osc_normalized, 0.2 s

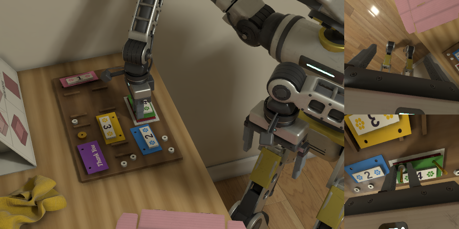R 292 -434 41, 0 0 -100, -54 -84 0, 25. L 401 49 268, 0 0 -100, 0 -100 0, 110. Base. Camera 1176 400 1159, -57 -46 -68, -63 77 1

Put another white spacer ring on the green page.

[0.000, 0.000, 0.062, 0.000, 0.000, 0.000, 0.55, 0.000, 0.000, 0.000, 0.000, 0.000, 0.000, -1.00, 0.000, 0.000, 0.000]
